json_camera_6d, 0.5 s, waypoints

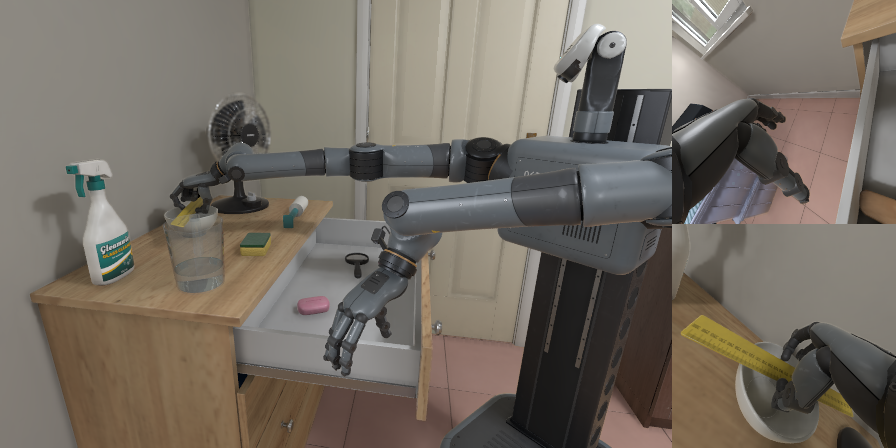R -427 -39 1144, -31 89 35, -95 -31 -3, 16, tips 16 24 108, 26 67 110, 6 45 64, -13 42 57. L 42 204 669, 0 95 32, 80 -20 57, 96, tips 17 13 122, 29 -106 123, 6 -107 125, -18 -107 121. Camera 564, 0 -95 -32
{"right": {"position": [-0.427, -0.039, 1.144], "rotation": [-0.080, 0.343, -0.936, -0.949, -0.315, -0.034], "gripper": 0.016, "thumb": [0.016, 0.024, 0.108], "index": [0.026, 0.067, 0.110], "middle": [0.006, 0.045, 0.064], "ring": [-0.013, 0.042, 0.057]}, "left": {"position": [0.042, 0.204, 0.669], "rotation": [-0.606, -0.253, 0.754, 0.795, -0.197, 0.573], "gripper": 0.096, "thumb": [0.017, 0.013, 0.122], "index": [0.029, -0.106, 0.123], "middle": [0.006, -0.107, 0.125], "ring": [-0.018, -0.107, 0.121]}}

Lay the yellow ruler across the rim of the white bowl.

{"right": {"position": [-0.426, -0.033, 1.146], "rotation": [-0.080, 0.345, -0.935, -0.949, -0.314, -0.034], "gripper": 0.022, "thumb": [0.017, 0.019, 0.108], "index": [0.026, 0.072, 0.109], "middle": [0.006, 0.045, 0.067], "ring": [-0.013, 0.042, 0.058]}, "left": {"position": [0.042, 0.204, 0.669], "rotation": [-0.607, -0.254, 0.753, 0.795, -0.197, 0.574], "gripper": 0.096, "thumb": [0.017, 0.013, 0.122], "index": [0.029, -0.106, 0.123], "middle": [0.006, -0.107, 0.125], "ring": [-0.018, -0.107, 0.121]}}
